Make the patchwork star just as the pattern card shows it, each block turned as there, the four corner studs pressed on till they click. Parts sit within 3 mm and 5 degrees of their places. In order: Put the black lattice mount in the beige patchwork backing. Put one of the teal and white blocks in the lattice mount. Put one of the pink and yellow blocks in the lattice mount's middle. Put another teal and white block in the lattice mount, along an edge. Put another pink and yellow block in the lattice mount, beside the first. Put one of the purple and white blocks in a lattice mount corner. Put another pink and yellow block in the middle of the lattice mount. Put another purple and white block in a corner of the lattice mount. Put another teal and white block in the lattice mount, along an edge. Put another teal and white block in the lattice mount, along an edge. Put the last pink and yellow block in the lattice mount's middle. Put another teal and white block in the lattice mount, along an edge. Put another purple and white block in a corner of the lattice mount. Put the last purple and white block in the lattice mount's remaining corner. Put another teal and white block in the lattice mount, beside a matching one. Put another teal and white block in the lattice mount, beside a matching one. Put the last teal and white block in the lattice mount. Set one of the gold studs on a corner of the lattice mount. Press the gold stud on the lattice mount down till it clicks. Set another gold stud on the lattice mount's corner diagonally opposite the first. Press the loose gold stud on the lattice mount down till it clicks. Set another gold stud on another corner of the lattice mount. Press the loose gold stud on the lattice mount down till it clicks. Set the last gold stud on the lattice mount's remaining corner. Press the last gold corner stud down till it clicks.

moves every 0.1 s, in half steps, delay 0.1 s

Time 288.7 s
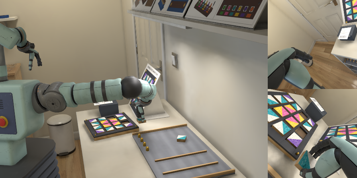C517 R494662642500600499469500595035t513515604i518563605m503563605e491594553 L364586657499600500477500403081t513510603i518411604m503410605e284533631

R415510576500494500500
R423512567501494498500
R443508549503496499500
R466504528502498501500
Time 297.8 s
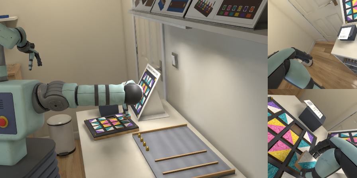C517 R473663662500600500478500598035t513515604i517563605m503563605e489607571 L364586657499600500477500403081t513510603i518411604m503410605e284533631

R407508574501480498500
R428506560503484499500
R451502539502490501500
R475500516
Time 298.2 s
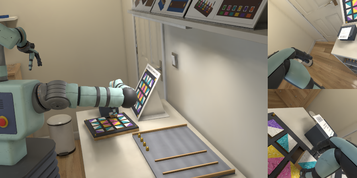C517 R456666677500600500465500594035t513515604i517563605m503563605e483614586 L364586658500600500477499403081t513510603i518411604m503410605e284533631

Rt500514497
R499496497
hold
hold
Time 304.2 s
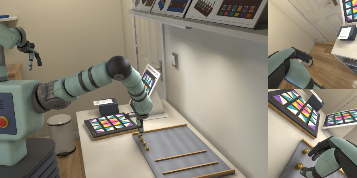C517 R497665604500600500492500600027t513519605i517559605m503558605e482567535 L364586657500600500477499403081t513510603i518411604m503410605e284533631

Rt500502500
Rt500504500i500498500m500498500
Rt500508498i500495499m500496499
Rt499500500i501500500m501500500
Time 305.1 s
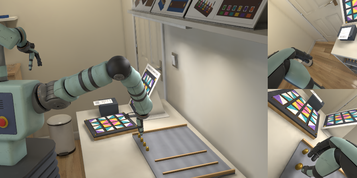C517 R497665604500600500492500600023t512522604i517557605m503557605e482567535 L364586657500600500477499403081t513510603i518411604m503410605e284533631

R499522497
R501530498
R501530498
R499526497
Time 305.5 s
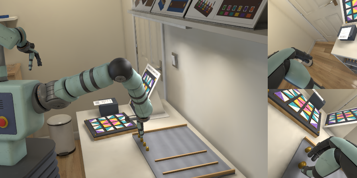C517 R498670603500600500492500600023t513521604i517557605m503557605e484571537 L364586657500600500477499403081t513510603i518411604m503410605e284533631

R496516499
R496506499
hold
hold
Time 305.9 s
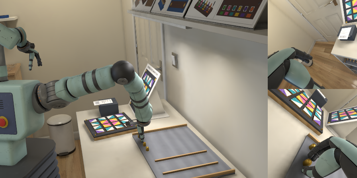C517 R498674603500600500492500600023t513521604i517557605m503557605e485573538 L364586657500600500477499403081t513510603i518411604m503410605e284533631

hold
Rt500505500i500496500m500495500
hold
Rm500495500
Rt500504500i500496500m500495500
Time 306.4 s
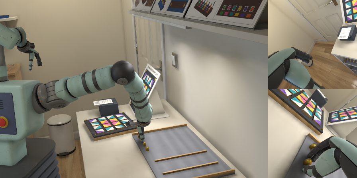C517 R498674603500600500492500600016t513525604i517554605m503553605e485573538 L364586657500600500477499403081t513510603i518411604m503410605e284533631

Rt500504500i500496500m500495500
Rt500504500i500496500m500495500
Rt500499500i500501500m500495500
R498498499t500502499i500499499m500499499
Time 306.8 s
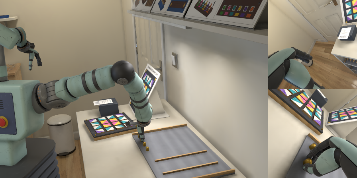C517 R498674603500600500492500600010t513527605i517551605m503548606e485573538 L364586657500600500477499403081t513510603i518411604m503410605e284533631

Rt501507498i500496499
Rt501509498i500495499m500500499
R498486499m500499499
R498468499m501498499
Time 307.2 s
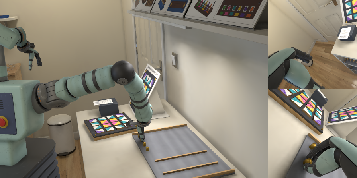C517 R498674603500600500492500600008t513529604i518551605m503548605e485572538 L364586657500600500477499403081t513510603i518411604m503410605e284533631

R495454513500498500500t500507498i500494498m501497499
R490448537502492501500
R487454568502484501500
R483466599500478500500t501508497i499494498
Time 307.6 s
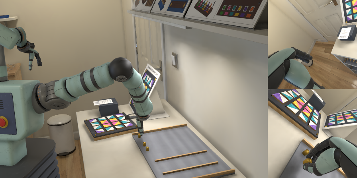C517 R497665609500600500488499599008t513529604i518551605m504548605e484570540 L364585657500600500477500403081t513510603i518411604m503410605e284533631

R481484615500474500500
R483502618501474498500t501510497i499493498
R483510599501478498500m500497499e521560573
R486510570503484499500
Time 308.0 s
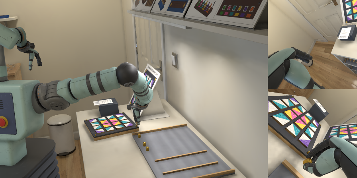C517 R493664634499600499469500595008t513529604i518551605m504548605e490582554 L364586658499600500477499403081t513510603i518411604m503410605e284533631

R489506539503490499500
R495500513
hold
hold
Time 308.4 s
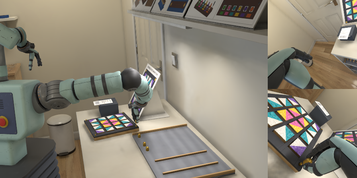C517 R492665642499600500463500593008t513529604i518551605m504548605e490586558 L364586657500600500477500403081t513510603i518411604m503410605e284533631

hold
R493504495501500498500
R490508494
R493506495
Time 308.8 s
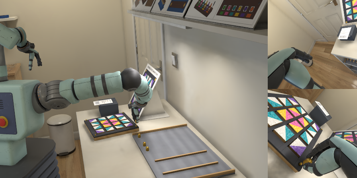C517 R491666641500600500463500593008t513529604i518551605m504548605e491586558 L364586658500600500477499403081t513510603i518411604m503410605e284533631

R495502496
hold
hold
hold
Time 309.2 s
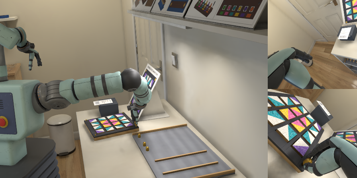C517 R491667641500600500463500593008t513529604i518551605m504548605e491586558 L364586657500600500477500403081t513510603i518411604m503410605e284533631

R498500499
R498502499
R498506499
R498508499
R498504499
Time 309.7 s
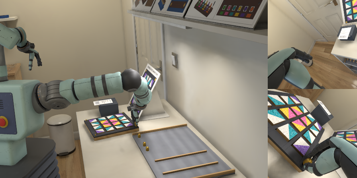C517 R491669641500600500464500593008t513529604i518551605m504548605e491587559 L364586657500600500477499403081t513510603i518411604m503410605e284533631

R498498499500500500500
hold
hold
Rt501505499i500496499m500499500
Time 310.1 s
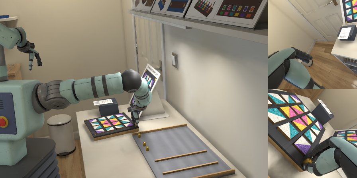C517 R491670641500600500464500593008t513529604i518551605m504548605e491587559 L364586657500600500477499403081t513510603i518411604m503410605e284533631

Rt500501500i500499500m500499500
Rt500499500i500501500m500501500
Rt500499500i500502500m500502500
Rt500498500i500503500m500503500
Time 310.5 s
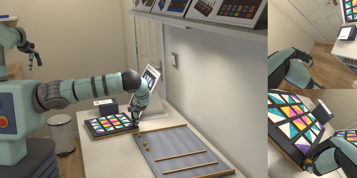C517 R491670641500600500464500593010t513527605i518552606m504549605e491587559 L364586657500600500477499403081t513510603i518411604m503410605e284533631

Rm500503500
Ri500501500
Rm500503500
hold
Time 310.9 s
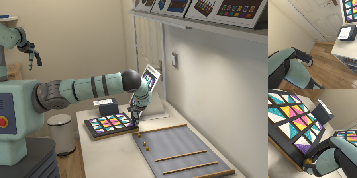C517 R491670641500600500464500593015t513526605i518554606m504553605e491587559 L364586657500600500477499403081t513510603i518411604m503410605e284533631

Rt500499500
R496492499
R496486499
R499482497
R497482497
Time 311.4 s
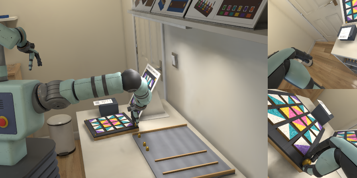C517 R491668641500600500463500593016t512525605i518554606m504554606e491586558 L364586657500600500477499403081t513510603i518411604m503410605e284533631

R495486496
hold
hold
hold
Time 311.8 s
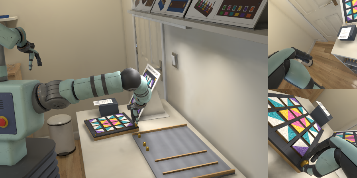C517 R491666641500600500463500593016t512525605i518554606m504554606e490585558 L364586657500600500477499403081t513510603i518411604m503410605e284533631

R498498499498500499500t500506500i500494500m500494500
hold
R498498499500500500500t500506500i500493500m500494500
R498500499t500506500i500493500m500494500
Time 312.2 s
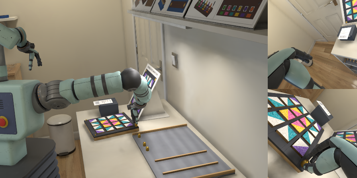C517 R491667641500600499464501593006t513530605i518549606m504548606e491586558 L364586657500600500477499403081t513510603i518411604m503410605e284533631

R499504497t500505500i500493500m500494500
R499508497t500504498i499496498m500498499
R501514498t501508497i499495497m500498498
R501520498i499497498
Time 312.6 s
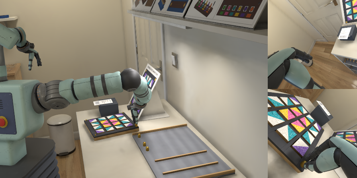C517 R491667641500600500464500593001t512531605i518544606m503546606e491586559 L364585657500600500477500403081t513510603i518411604m503410605e284533631

Ri500498498
Rt501508498i500497498
hold
hold
R499494497t501506498i499500500
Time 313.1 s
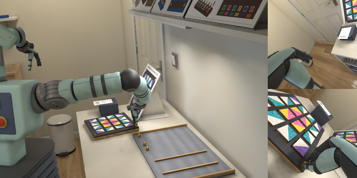C517 R491668641500600500464500593001t512531605i518543606m503546605e491587559 L364586657500600500477500403081t513510603i518411604m503410605e284533631

R499472491t500502499i500499500m500499500
R502462467500492500500t500498501i500502501m500501500
R504464435500484500500t500493500i500511501m500506500
R508484407500478500500t500489500i500511500m500511500
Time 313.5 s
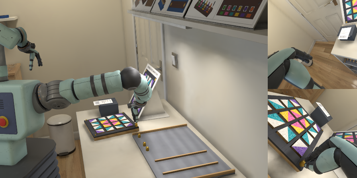C517 R492663636500600499460501592000t512532605i518543606m503546605e490581552 L365586658499600499477499403081t513510603i518411604m503410605e284533631

R511502395499474502500t501490500i500514500m500510500
R510512418499478502500t500494500i500511499
R507514449499486502500i500506499
R504510474t500499500i500501499
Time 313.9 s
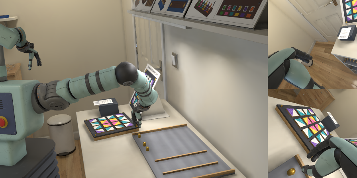C517 R494664618500600500446500584022t512522605i518557606m503556605e487576546 L364585657500600500477500403081t513510603i518411604m503410605e284533631

hold
hold
hold
hold
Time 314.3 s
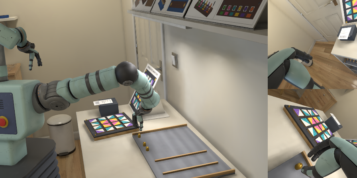C517 R494665616499600499445500583023t512521605i518557605m503557605e487576546 L364586658500600500477499403081t513510603i518411604m503410605e284533631

hold
R498514499501498498500
R497530497
R497532497
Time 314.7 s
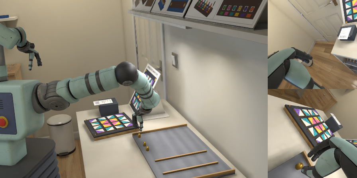C517 R494667616500600500444500583023t512521605i518557605m503557605e488578547 L364586657500600500477500403081t513510603i518411604m503410605e284533631

R496528499
R496520499
R499510497
R499504497
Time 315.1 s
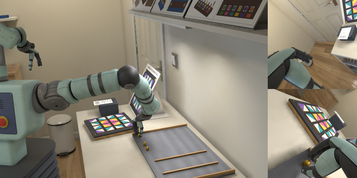C517 R494673616500600500444500583023t512521605i518557605m503557605e489581548 L364586657500600500477499403081t513510603i518411604m503410605e284533631

hold
hold
hold
Rt500506500i500496500m500495500
hold
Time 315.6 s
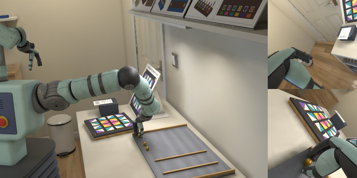C517 R494674615500600499444500583021t512522605i518556605m503556605e489581548 L364586657500600500477499403081t513510603i518411604m503410605e284533631

Ri500496500m500495500
Rt500505500i500495500m500495500
Rt500505500i500495500m500495500
Rt500503500i500495500m500495500
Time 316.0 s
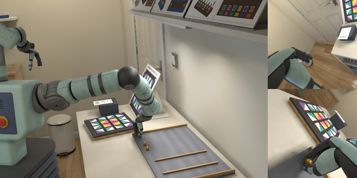C517 R494674615500600500444500583010t513528605i518551606m503550605e489581548 L364586657500600500477499403081t513510603i518411604m503410605e284533631

Rt500502499i500499499m500499499
Rt501507498i500496499m500499499
Rt501511496i499494497m501498498
Rt501512496i499493498
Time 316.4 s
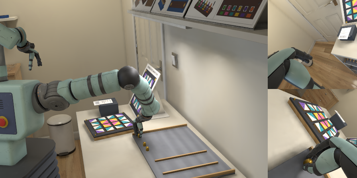C517 R494674615500600500444500583009t513529605i518551605m503549605e489581548 L364586657500600500477499403081t513510603i518411604m503410605e284533631

R496486499m500497498
R496468499i500492498m500496499
R490456505503496499500i500492497
R476452517502488501500t501509498i500493498
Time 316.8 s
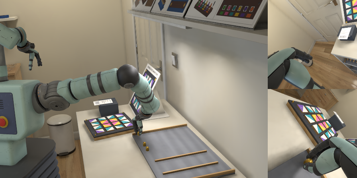C517 R494669616501600500443500582008t512530604i518550606m503549605e488578547 L364586657500600500477499403081t513510603i518411604m503410605e284533631

R455456534500478500500t501507498i499495498m500497499
R432466549500468500500
R416474562500460500500
R409482570500456500500
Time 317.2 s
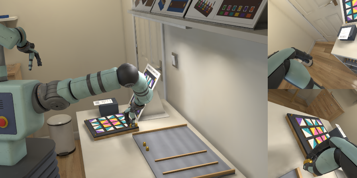C517 R480662626500600500425500567008t512529605i518550605m503549605e489580551 L364586657500600500477500403081t513510603i518411604m503410605e284533631

R406488571502454501500e509544576
R406490571502454501500
R406492571500454500500t501510497i500493498
R405496568500454500500t501511497
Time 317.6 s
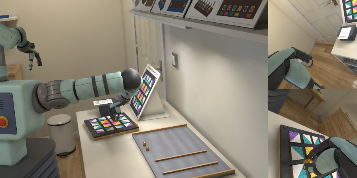C517 R460660643500600500407500536008t512529605i518550605m503549605e490590570 L364586658499600500477500403081t513510603i518411604m503410605e284533631

R405500568502454501500m501496498
R406502571502456501500
R406504571500456500500i499492497
R405506568500456500500m500496498
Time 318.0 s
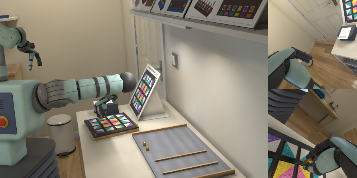C517 R439662659499600500400499501008t512529605i518550605m504549605e482598594 L364586658499600500477500403081t513510603i518411604m503410605e284533631

R408508565502456501500
R414510561503458499500
R432508549503468499500
R454506531503480499500
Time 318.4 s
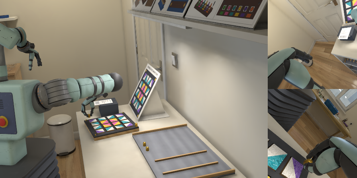C517 R421664673499600500404499471008t512529605i518550605m503549605e465602615 L364586658500600500477499403081t513510603i518411604m503410605e284533631

R475502516503488499500
hold
hold
hold
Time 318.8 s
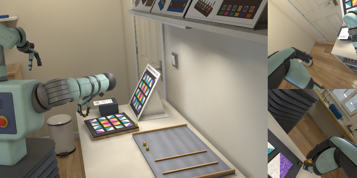C517 R418665675500600501406500466008t512529605i518550605m503549605e461603619 L364586657500600500477500403081t513510603i518411604m503410605e284533631

hold
hold
R500504494498500499500
R502510488t502512496i500493498
R502510490
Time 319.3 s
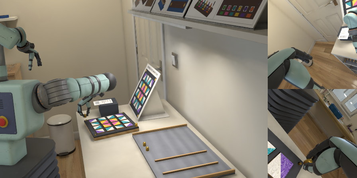C517 R418666674500600500406500466008t512529605i518550605m503549605e461604618 L364586658500600500477499403081t513510603i518411604m503410605e284533631

R500504496
R499500497
Rt501509497i499494498m500497499
Rt501507498i499495498
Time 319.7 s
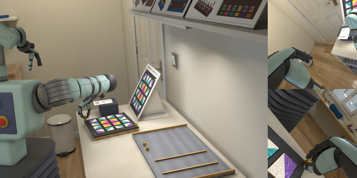C517 R419668674500600500406500466007t513530605i519550606m503549605e461604618 L364586658500600500477499403081t513510603i518411604m503410605e284533631

hold
hold
hold
hold
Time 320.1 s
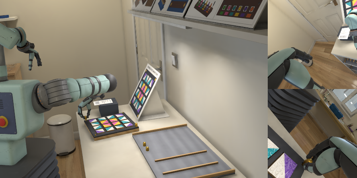C517 R419668674500600500406500466008t513529605i518550605m503549605e461604618 L364586658500600500477499403081t513510603i518411604m503410605e284533631

R500496496
hold
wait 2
R498498499
R498502499
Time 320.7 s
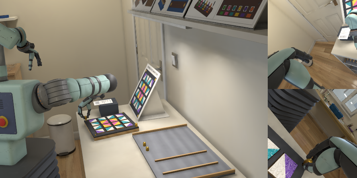C517 R419668673500600500406500466008t513529605i518550605m503549605e461604618 L364586658500600500477499403081t513510603i518411604m503410605e284533631

R499506497
R499508497
R499506497
Rt501509497
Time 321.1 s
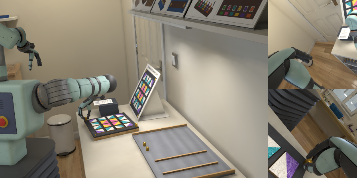C517 R419670674500600500406500466008t513529605i518550605m503549605e461605618 L364586658500600500477499403081t513510603i518411604m503410605e284533631

Rt501510497i499494498
R497496497
Rt501507498i500496499m500498499
Rt500502500i500499500m500499500
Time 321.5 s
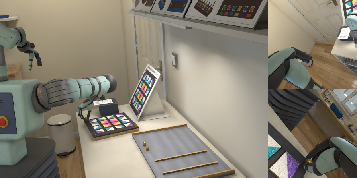C517 R419670673500600500406500466008t513529605i518550605m503549605e461605618 L364586658500600500477499403081t513510603i518411604m503410605e284533631

Rt500499500i500501500m500501500
Rt500499500i500501500m500502500
Rt500499500i500502500m500503500
Rt500498500i500503500m500503500
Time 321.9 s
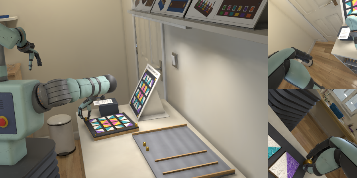C517 R419670673500600500406500466012t512526605i518552605m503550605e461605618 L364586657500600500477500403081t513510603i518411604m503410605e284533631

Ri500502500
Rt500498499
Rm500501500
Rt500500499m500501500
